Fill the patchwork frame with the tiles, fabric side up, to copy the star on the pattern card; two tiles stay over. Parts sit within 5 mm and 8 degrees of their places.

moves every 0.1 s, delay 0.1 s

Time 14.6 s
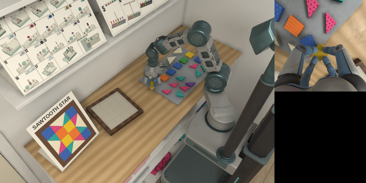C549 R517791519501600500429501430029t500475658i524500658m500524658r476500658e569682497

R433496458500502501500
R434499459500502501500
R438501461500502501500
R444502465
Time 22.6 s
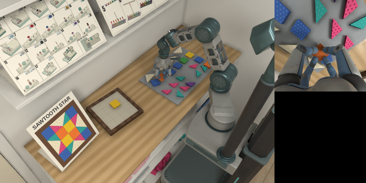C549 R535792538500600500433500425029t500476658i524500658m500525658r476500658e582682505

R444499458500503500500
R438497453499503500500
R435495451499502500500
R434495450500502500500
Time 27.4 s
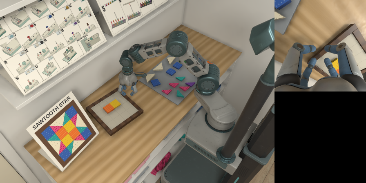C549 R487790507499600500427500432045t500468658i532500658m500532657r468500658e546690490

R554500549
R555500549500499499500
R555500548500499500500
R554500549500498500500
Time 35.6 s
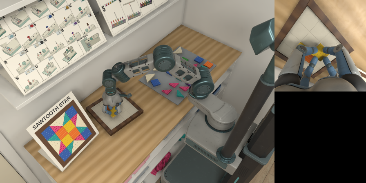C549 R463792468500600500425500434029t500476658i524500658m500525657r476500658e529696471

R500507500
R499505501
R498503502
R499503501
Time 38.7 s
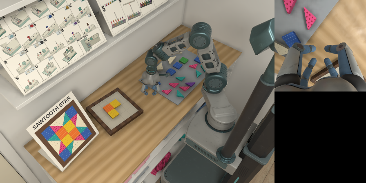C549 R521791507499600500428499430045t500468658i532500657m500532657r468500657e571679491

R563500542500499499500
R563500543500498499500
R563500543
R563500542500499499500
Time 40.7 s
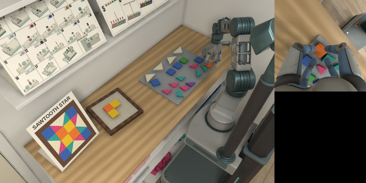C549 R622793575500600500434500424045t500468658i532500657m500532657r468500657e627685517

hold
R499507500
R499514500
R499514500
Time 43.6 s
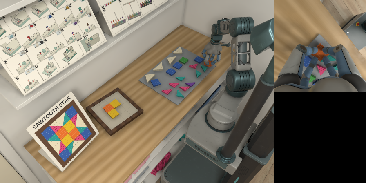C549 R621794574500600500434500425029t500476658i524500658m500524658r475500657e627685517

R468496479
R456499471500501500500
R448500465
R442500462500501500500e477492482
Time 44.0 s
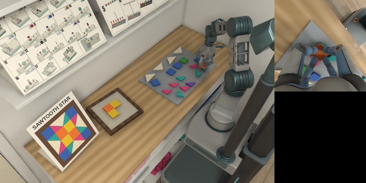C549 R608792566500600500433500426029t500476658i524500658m500524658r475500657e621681511

R440500460499502500500
R439500459499502500500
R438500459
R438500459500501500500
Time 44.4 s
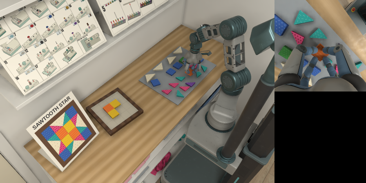C549 R582792549500600500431500427029t500476658i524500658m500524658r475500657e609677504

R439499459499502500500
R438499459499502501500
R438500459
R439501459500501500500
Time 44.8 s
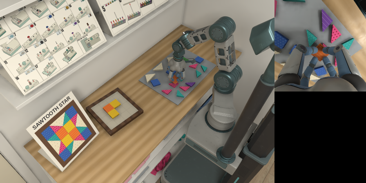C549 R555792531500600500430500429029t500476658i524500658m500524658r475500657e595676499

R438500459500502500500
R438498459
R439496459499501501500e462508488
R439495459499501501500e461510487
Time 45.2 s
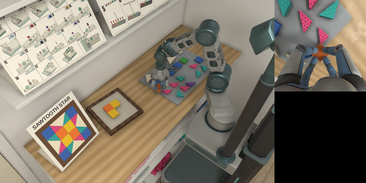C549 R528791513501600500428501431029t500476658i524500658m500524658r475500657e578678494

R439495459500502500500e458510484
R438497459e455511482
R439499460500501501500e455514482
R443501463500501501500
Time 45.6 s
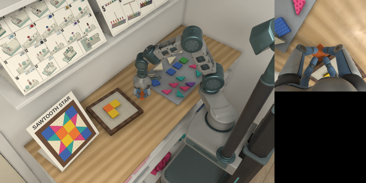C549 R502790496501600500426501432029t500476658i524500658m500524658r475500657e559682487

R448502466500502501500
R457503471
R468502478
R480501487
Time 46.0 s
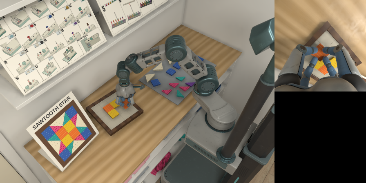C549 R479790481501600500425501434029t500476658i524500658m500524658r475500657e541689479

R489501493
hold
R499500500
hold
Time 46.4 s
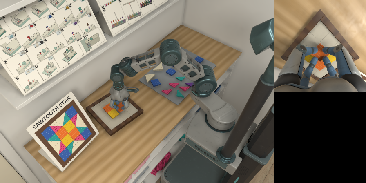C549 R473791477500600500425500434029t500476658i524500658m500524658r475500657e537691477

hold
R501503500
R501506500
R501508500
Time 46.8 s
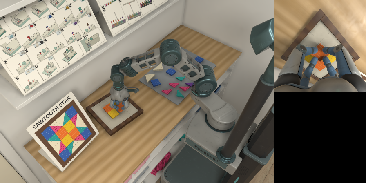C549 R473792477500600500425500434029t500476658i524500658m500524658r475500657e536691477

R500507500
R499505500
R497503501
R498503501
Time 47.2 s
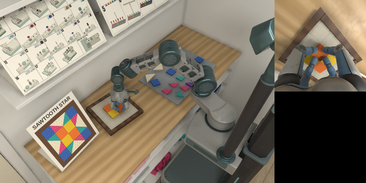C549 R473794477500600500425500434029t500476658i524500658m500524658r475500657e535693477

R500503500
hold
R500501500
hold
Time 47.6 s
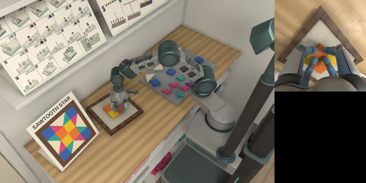C549 R473795477500600500425500434029t500476658i524500658m500524658r475500657e535693477

hold
Ri495500498
Rt500503498i497500498m500496498r503500498
Rt500499499i501500499m500500499r500500499
Rt500497500i504500500m500503500r497500500
Rt500496500i504500500m500504500
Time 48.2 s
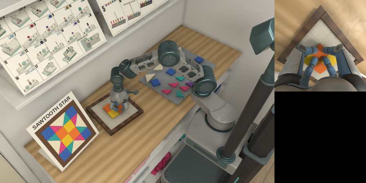C549 R473796477500600500425500434030t500476657i524500657m500524657r475500657e535693477

Rm500503500
hold
hold
hold
R501494501500501500500t500496500i505500500m500505500r495500500
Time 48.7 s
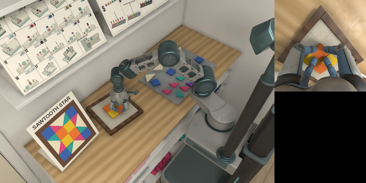C549 R473796477500600500425500434037t500472657i528500657m500528657r472500657e535693477

R503489504
R508489512500502500500
R514492521500504500500
R523494534500507500500t500499500
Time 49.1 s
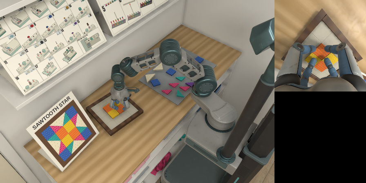C549 R474792479500600500424500435045t500468657i532500657m500532657r468500657e537691478

R531496545500510500500
R537498555499511500500
R540500560499512500500
R542500563500513500500e531497530
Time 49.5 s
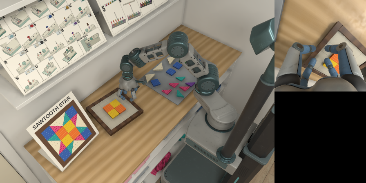C549 R487790498500600500416500446046t500467657i532500657m500532657r468500657e547687487

R543500564500513499500e531498529
R544499564500513499500e528499529
R543500564500513499500e526500528
R543501564501513500500e525504528
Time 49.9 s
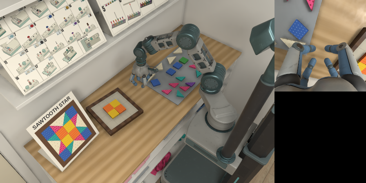C549 R505790525500600499407500463046t500467657i532500657m500532657r468500657e561686500

R543501563501513500500e523505527
R541502560500513500500
R536504554500512500500
R530505545501509500500
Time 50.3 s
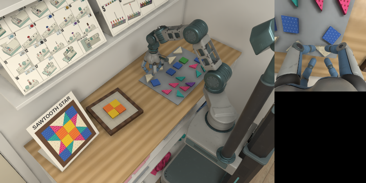C549 R524791552500600499402500482046t500467657i532500657m500532657r468500657e571688512

R523505534501507500500
R514504521
R508503511500502500500
R503501504
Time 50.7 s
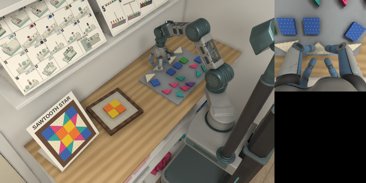C549 R534793567500600499400500492046t500467657i532500657m500532657r468500657e575691520

hold
R499500500
hold
hold
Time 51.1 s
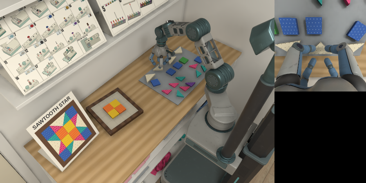C549 R535793568500600499400499493046t500467657i532500657m500532657r468500657e575692521

hold
R500507500
R499514500
R499514500501500499500
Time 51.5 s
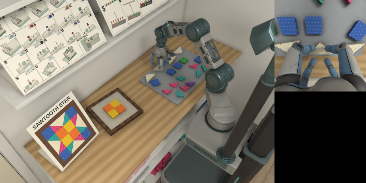C549 R535795568500600499400500493046t500467657i532500657m500532657r468500657e575692521

R499509500
R499504500
hold
hold
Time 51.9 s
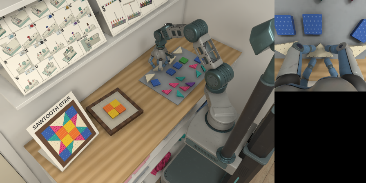C549 R534799569500600500400500493046t500467657i532500657m500532657r468500657e573694522

hold
Rt500505500i495500500m500495500r504500500
hold
Rr504500500
Rt500505500i495500500m500495500r504500500
Rt500505500i495500500m500495500r504500500
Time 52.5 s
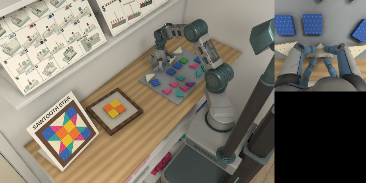C549 R534799569500600500400500493037t500472657i528500657m500528657r471500657e573694522

Rt500505500i495500500r504500500
R500501500t500505500i495500500m500495500r504500500
Rt500499500i499500500m500500501r504500500
Rm500500499r501500501
Rt500505498i494500497m500495497r504500498
Rm500494497r505500497
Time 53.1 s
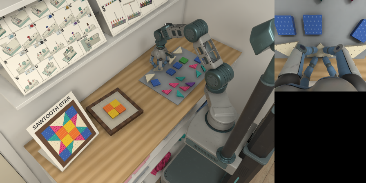C549 R535799569500600500400500493031t500475658i525500658m500524658r476500658e573694522

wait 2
R500492500r505500498
R499484499
R496484496
R491489492500501500500
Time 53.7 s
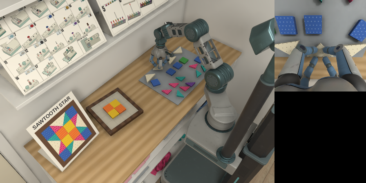C549 R534795568500600500400500493030t500475658i525500658m500524657r476500657e574693521

R480493484
R471496475499501500500
R460499466500502500500
R453500460500502500500
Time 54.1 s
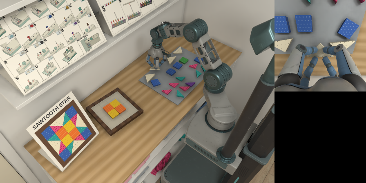C549 R527792562500600500400500494030t500475658i525500658m500524657r476500657e570691517

R447499454500502500500e471503480
R445498452500502500500
R445496452500502500500
R444495452500502500500
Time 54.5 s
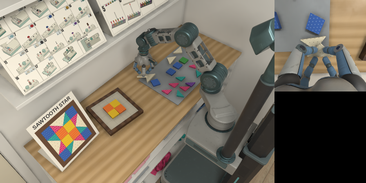C549 R505791543500600500400500498030t500475658i525500658m500524657r476500657e557691508

R444496452499503501500
R444497452499503501500
R445498452500502500500
R445500452500502500500
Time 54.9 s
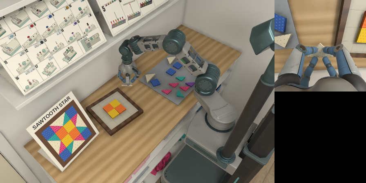C549 R480790522500600500400500502030t500475658i525500658m500524657r476500657e541695498

R448501455500502501500
R453502460500502501500
R461502467
R470502474500501501500
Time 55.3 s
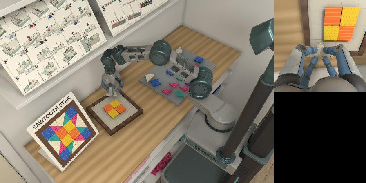C549 R458790503501600500400501505030t500475658i525500658m500524657r476500657e524703487

R481502484
R490501492
hold
R499500499
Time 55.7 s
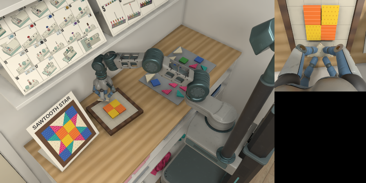C549 R449791495500600500400500506030t500475658i525500658m500524657r476500657e517709481

hold
hold
R501503500
R501507499
R501508499
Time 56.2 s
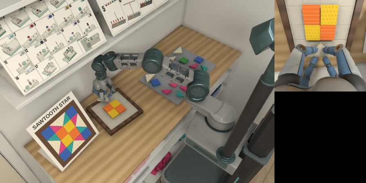C549 R448791495500600500400500506030t500475658i525500658m500524657r476500657e517709481

R500507499e500506502
R501505499
R502504499
R502504498
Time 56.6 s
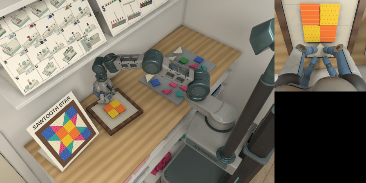C549 R449794495500600500400500506030t500475658i525500658m500524657r476500657e517711482

R501504499
R500503500
hold
R500500500
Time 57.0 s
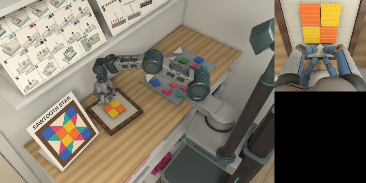C549 R449796494500600500400500506030t500475658i525500658m500524657r476500657e517711482

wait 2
Rt500503499i496500499m500497499r502500499
Rt500499499i500500499m500501500r499500500
Rt500497499i503500500m500504500r496500500
Rt500496499i504500500
Rt500497500
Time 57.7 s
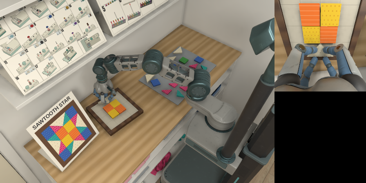C549 R449796494500600500400500506033t500474657i526500657m500526657r474500657e517711482

hold
hold
R501495501t500496500i504500500m500505500r495500500
R504490503
R510488510
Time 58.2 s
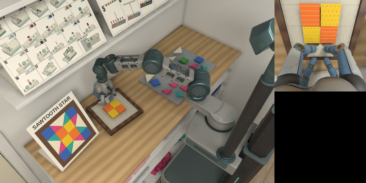C549 R449795494500600500400500506039t500471657i529500658m500529657r471500657e518710482

R518490518
R528493528
R538495536500499499500
R546497544
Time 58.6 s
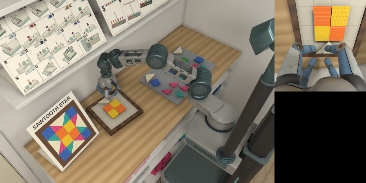C549 R457791501500600500400500506046t500468657i532500658m500533657r467500657e524704486

R550499548500498500500
R553500551
R554499551500498499500
R554499551
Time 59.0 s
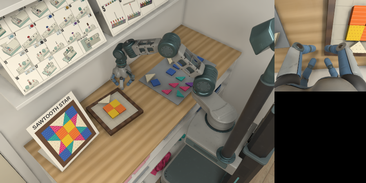C549 R478790522499600500400499504046t500468657i532500658m500533657r467500657e540696497

R554500551500499500500e538493526
R554500552500499500500e536496526
R554500552500498499500e533499525
R553500551
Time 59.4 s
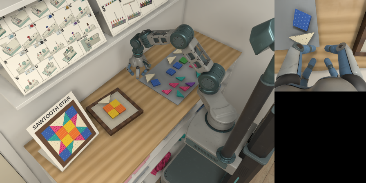C549 R501790544499600500400499501046t500468657i532500658m500533657r467500657e555692509

R554500552500499500500
R554499552500499500500
R553499551500498500500
R553500551
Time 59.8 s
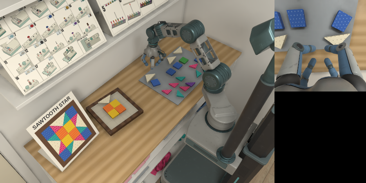C549 R525790566500600500400500499046t500468657i532500658m500533657r467500657e569693519

R554500552501499499500
R554500552501498499500
R552501550
R550503548501499500500
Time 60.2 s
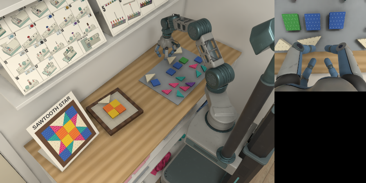C549 R548790588500600500400500496046t500468657i532500658m500533657r467500657e580698530

R546504544501499500500
R537505536
R528505527501499500500
R517504517
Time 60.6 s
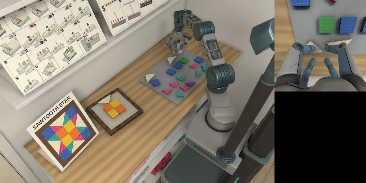C549 R568792607500600500400500494046t500468657i532500658m500533657r467500657e589708540

R509503510
R503501504
hold
hold
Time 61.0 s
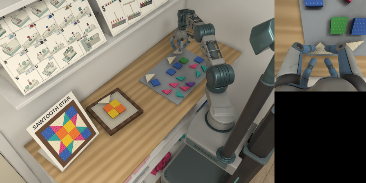C549 R573793612500600500400500493046t500468657i532500658m500533657r467500657e591713543

R500500500
R500502500
R499507501
R499513501
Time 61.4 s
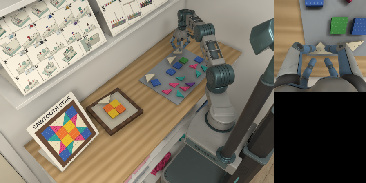C549 R573793612500600501400500494046t500468657i532500658m500533657r467500657e591713543

R499513501
R499510500
R499505500500500500500
hold
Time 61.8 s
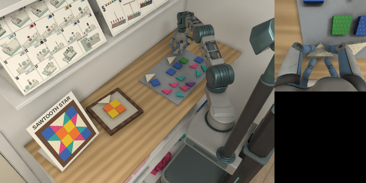C549 R573798612500600500400500494046t500468657i532500658m500533657r467500657e590716544

hold
hold
Rt500504500i494500500m500495500r504500500
hold
Rt500504500m500495500r504500500
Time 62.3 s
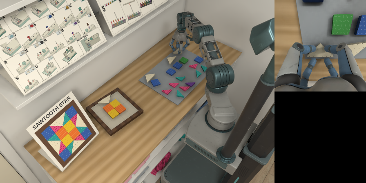C549 R573799612500600500400500494042t500469657i530500658m500531657r469500657e590716544

Rt500504500i494500500m500495500r504500500
Rt500504500i494500500m500495500r504500500
Rt500504500m500495500r504500500
R500500501t500504500i494500499m500495500r504500500
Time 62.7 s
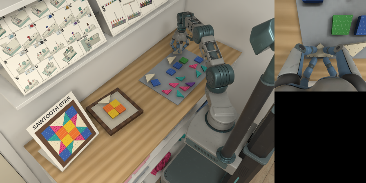C549 R573798612500600500400500494032t500474657i524500658m500525657r473500657e590716544

Rt500499500i499500499m500500499r504500500
Rt500501500i497500499m500498499r501500500
R500501500t500504498i492500497m500493497r505500498
hold
